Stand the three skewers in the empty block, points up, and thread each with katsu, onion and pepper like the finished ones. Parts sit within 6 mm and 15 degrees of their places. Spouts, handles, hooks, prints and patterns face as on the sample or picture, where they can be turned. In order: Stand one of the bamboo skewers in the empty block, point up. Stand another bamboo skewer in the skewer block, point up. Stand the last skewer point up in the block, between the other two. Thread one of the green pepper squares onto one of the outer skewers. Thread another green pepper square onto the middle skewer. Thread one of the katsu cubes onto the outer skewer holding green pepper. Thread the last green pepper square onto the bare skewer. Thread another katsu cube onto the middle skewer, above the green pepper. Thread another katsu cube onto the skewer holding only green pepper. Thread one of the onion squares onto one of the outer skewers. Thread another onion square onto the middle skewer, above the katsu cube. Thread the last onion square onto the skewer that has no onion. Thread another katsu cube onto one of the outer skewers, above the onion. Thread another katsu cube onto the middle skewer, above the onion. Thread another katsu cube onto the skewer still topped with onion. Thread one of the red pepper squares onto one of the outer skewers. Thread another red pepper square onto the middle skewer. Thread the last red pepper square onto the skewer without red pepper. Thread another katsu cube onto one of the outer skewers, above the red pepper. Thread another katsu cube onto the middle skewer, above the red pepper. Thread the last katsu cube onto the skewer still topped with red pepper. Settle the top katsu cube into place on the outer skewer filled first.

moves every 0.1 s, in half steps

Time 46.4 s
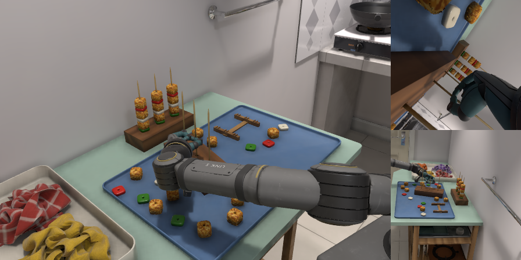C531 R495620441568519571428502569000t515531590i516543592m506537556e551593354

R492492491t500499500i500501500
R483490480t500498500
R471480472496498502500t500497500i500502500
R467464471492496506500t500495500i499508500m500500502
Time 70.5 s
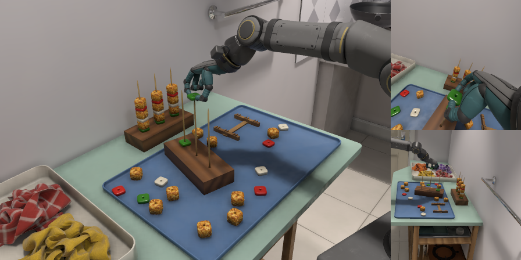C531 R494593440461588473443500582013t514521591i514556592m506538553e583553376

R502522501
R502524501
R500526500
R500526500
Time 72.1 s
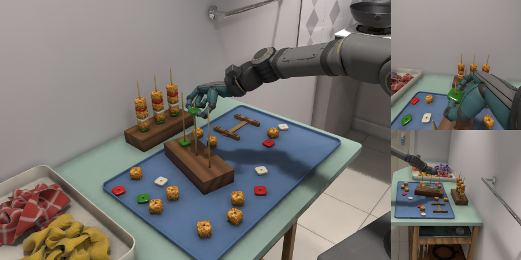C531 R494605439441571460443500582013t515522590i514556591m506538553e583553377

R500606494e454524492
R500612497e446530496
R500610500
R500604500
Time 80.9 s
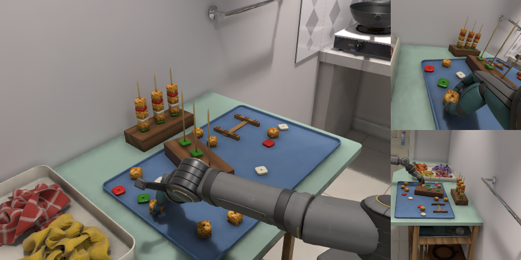C531 R472638399453588505509500600013t513521604i514556605m506536558e562593333

R502468510
R504444520498494499500
R507424529498492499500m500500498
R509404542498488499500
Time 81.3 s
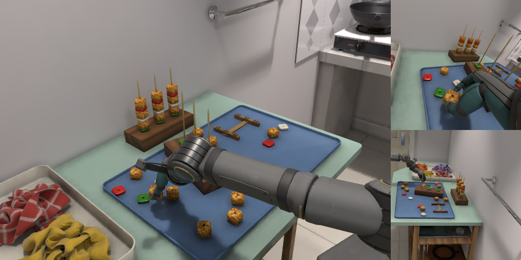C531 R473627403453589502506500600013t513521604i513556605m506537555e563588335

R511398552500486500500
R512396560500484500500m500501498
R513398564500482500500
R515400568498480499500
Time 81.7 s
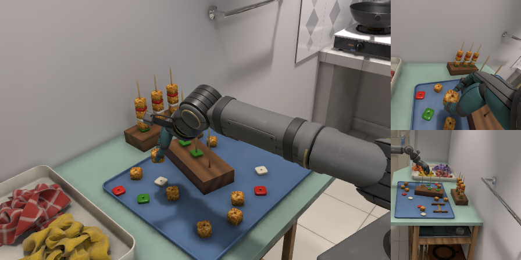C531 R475609413454589497495501600013t513521604i513556605m506537553e565577343

R517404572498480499500
R519408579498478499500
R521416586500476500500
R523424593499472502500
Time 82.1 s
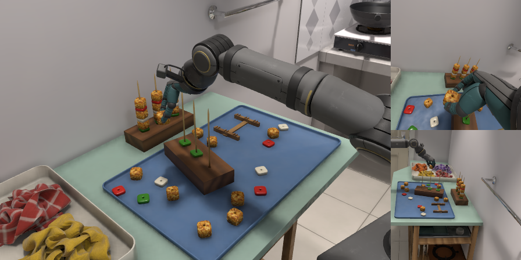C531 R479592427456589490481501598013t513521604i513556605m506538553e566567356

R526436599499470502500
R530450607500468503500
R533464610502468501500
R532478607502468501500
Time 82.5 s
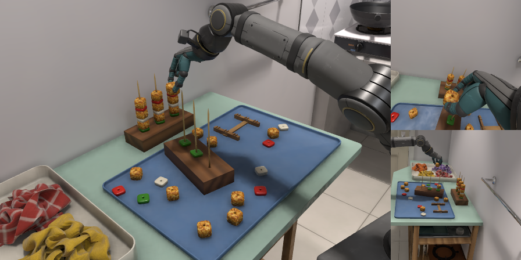C531 R484584446458589481461501592013t513521604i513556605m506538553e568563373

R532488598500470503500
R527494579500476503500
R520496557502484504500
R511498530
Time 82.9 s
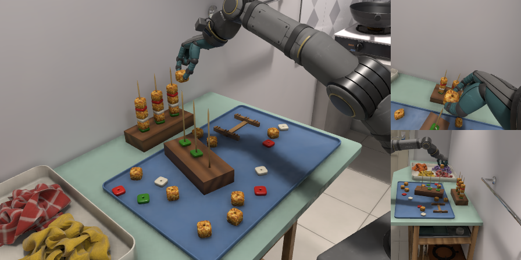C531 R489583459460588476449500586013t513521604i513556605m506538553e568565388

hold
hold
R502500501
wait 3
R501502493498498499500t502517495i502483494
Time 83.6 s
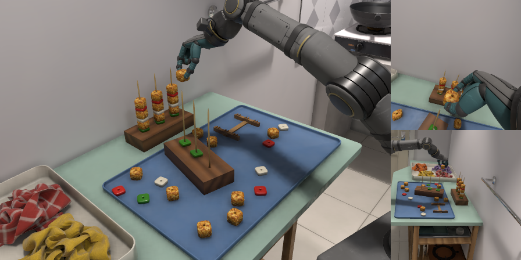C531 R489583459460588476449500586013t513521604i513556605m506538553e568566389

R499504483t502519495i502481494
R497508479t503520494i503481493
R497510479
R497510485
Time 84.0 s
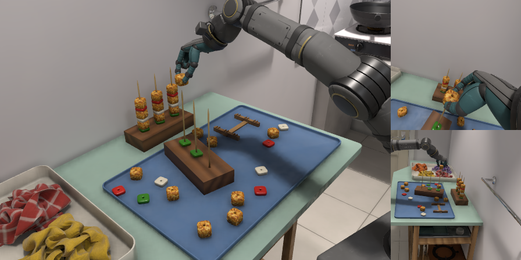C531 R488585456460588475448500585013t514521604i514555605m506538553e569565387

R501512490t501519494
R501514496
R500514500
R502516501
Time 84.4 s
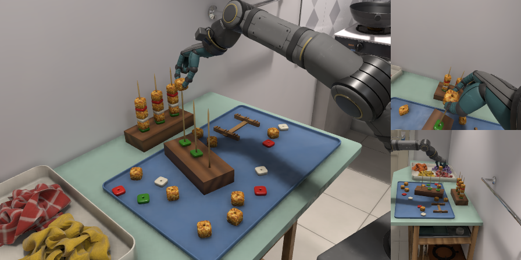C531 R488587454460588475448500585013t513521604i514555605m506538553e569564384

R502520501
R502526501
R501532498
R501538498
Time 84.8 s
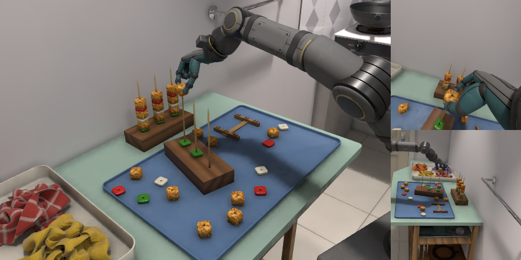C531 R488591454460588475448500585012t514522604i514555605m506538553e569563383

R500538497
R500528500
hold
hold
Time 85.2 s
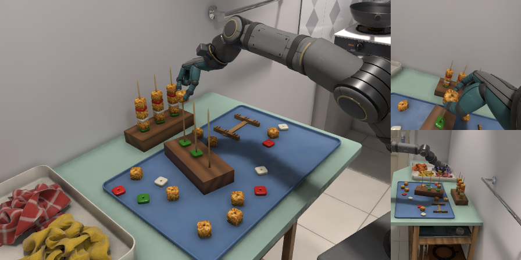C531 R488595454460588475448500585012t514522604i514555605m506538553e569563382

hold
R500500503495500506500t502519494
R502498504490500515500
R503498505485500524500
R505500504481500528500
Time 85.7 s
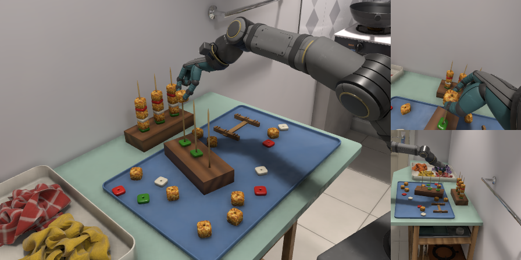C531 R488595454455585472448500585012t514521604i514555605m506538553e570562383

R506500505480500530500
R505504504482500527500e510492503
R504518501490500518500
R500536497e488506490
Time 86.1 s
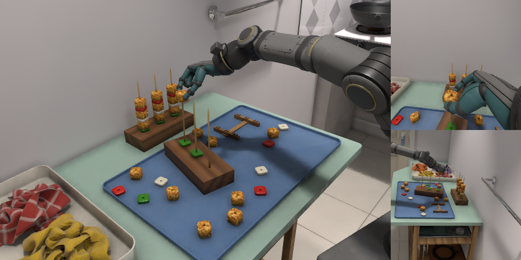C531 R488596454440571463448500585013t514521604i514555605m506538553e573560384

R500562494499500502500e485510490
R497584495
R500598497
R501604498e470524498
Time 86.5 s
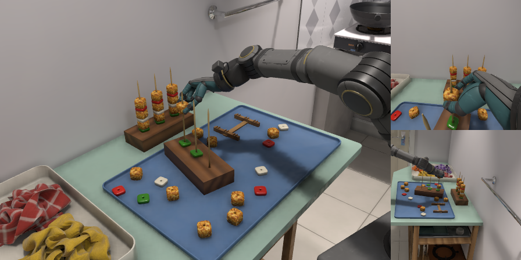C531 R488607453439570463448500585012t517521604i515555605m506538553e570562383

R501602498e467530498
R498594499e463534497
R500578500e469532497
R500558500t498520494i501482494e474526496
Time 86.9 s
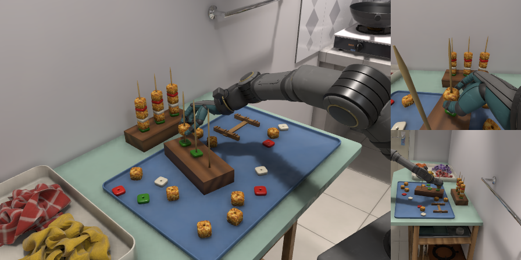C531 R488623453439570463448500585012t517521604i515555605m506538553e564567383

R500536500
hold
hold
hold
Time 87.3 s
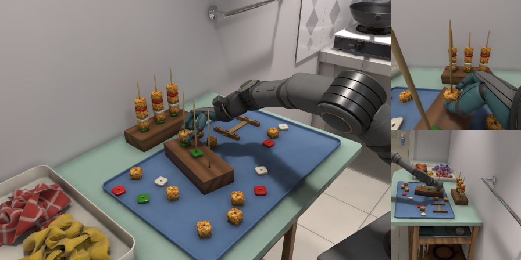C531 R488627453439570463448500585012t516522604i513555605m506538553e563569383

R503502500t498514496i502486496
R502498501t499505499i501495499
R502498501t500499500i500501500
Ri500501500
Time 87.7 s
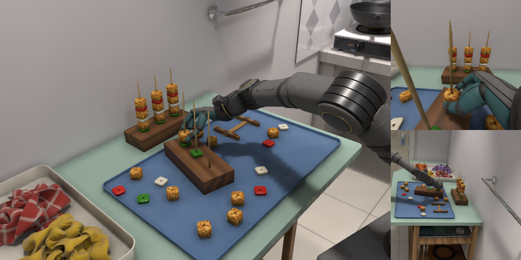C531 R488626453440571463448500585015t516520604i513557605m506538553e563569383

Rt501499500i500501500
R502498501t500498500i500501500
R507492504t500494500i500505500m500500501
R512486508t498491500i500509500m500499505
R521476513t497494500i500507500m500500505
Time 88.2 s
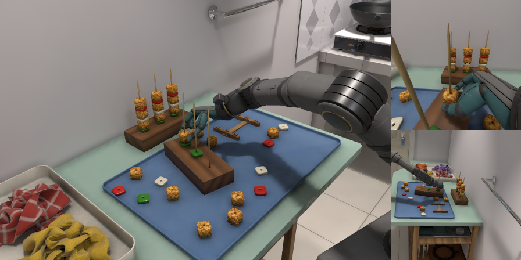C531 R489625454440571463448500585023t516515604i513563605m506537554e563569383

R524470515m500500505
R522468514t498500500m500500505
R518472513
R510482506m500500503
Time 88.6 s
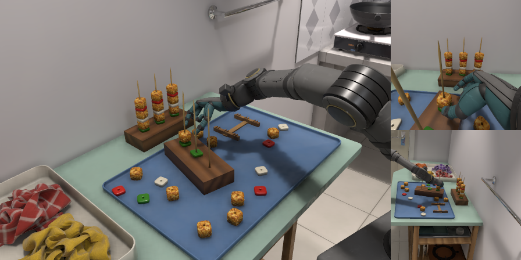C531 R492620456440571463448500585027t513512604i513566605m506537561e565567383

hold
hold
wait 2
Rt500498501i500504501
Rt499491501i499511501
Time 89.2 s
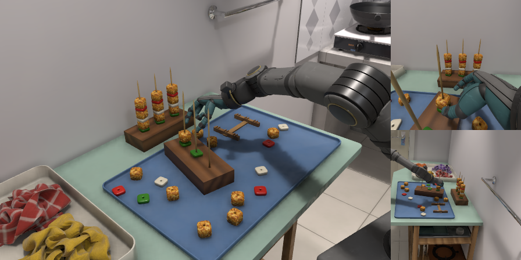C531 R493619456440571463448501585030t513511605i513569606m506537562e566566383

Rt500483500i500517500
Rt500481498i500517498
Ri500512497
Rt500492498
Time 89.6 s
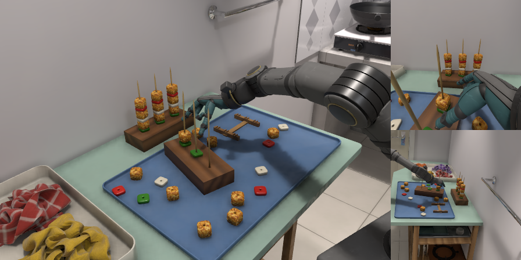C531 R493619456440571463448501585058t513492604i513587604m506537562e566566383

Ri500502499
hold
hold
hold
R506480505501502498500t500508501i500496500
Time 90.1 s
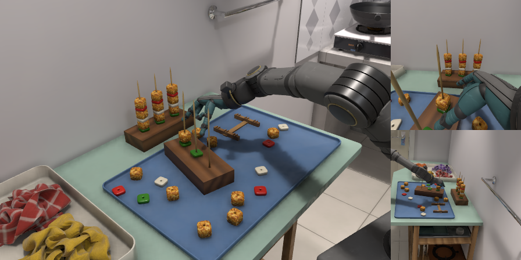C531 R493619456440571463448501585059t513489603i513585605m506537562e566566383

R511460509501504498500t500511498i500491494
R512426508503506497500t500514493i500490491
R510404501502506494500t500513487i500492488
R501384490505508491500t500510491i500495492
